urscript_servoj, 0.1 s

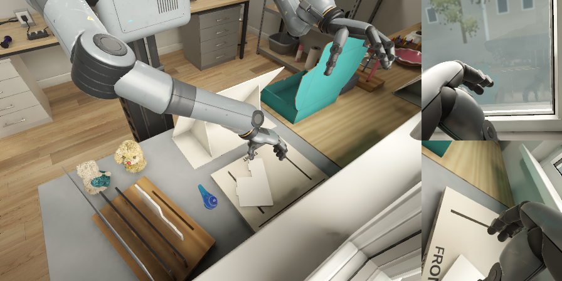R joints 71 21 -98 71 -135 21 -143, 517 119 78, 16 2 -99, 52 85 10, 74, tips 17 1 124, 28 91 125, 6 92 125, -17 92 121. L joints 8 78 -27 118 0 -22 109, 617 257 393, 52 -48 -71, -86 -24 -46, 96, tips 17 13 122, 29 -106 123, 6 -107 125, -18 -107 121. Torso joints 794. Base. Camera 755 -336 665, -51 45 -73, 66 75 0
servoj([1.2330, 0.3735, -1.7166, 1.2389, -2.3536, 0.3578, -2.5026]) # right
rq_move(58) # right
set_thumb([0.017, 0.001, 0.124]) # right
set_index([0.028, 0.091, 0.125]) # right
set_middle([0.006, 0.092, 0.125]) # right
set_ring([-0.017, 0.092, 0.121]) # right
servoj([0.1457, 1.3585, -0.4679, 2.0636, 0.0052, -0.3863, 1.9054]) # left
rq_move(0) # left
set_thumb([0.017, 0.013, 0.122]) # left
set_index([0.029, -0.106, 0.123]) # left
set_middle([0.006, -0.107, 0.125]) # left
set_ring([-0.018, -0.107, 0.121]) # left
set_torso([0.794])
set_base([0.000, 0.000, 0.0000])

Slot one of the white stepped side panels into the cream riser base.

servoj([1.2583, 0.3963, -1.7460, 1.2482, -2.2487, 0.3557, -2.5128]) # right
set_thumb([0.017, 0.002, 0.124]) # right
set_ring([-0.016, 0.093, 0.121]) # right
set_index([0.029, -0.106, 0.124]) # left
set_base([0.000, 0.000, 0.0002])
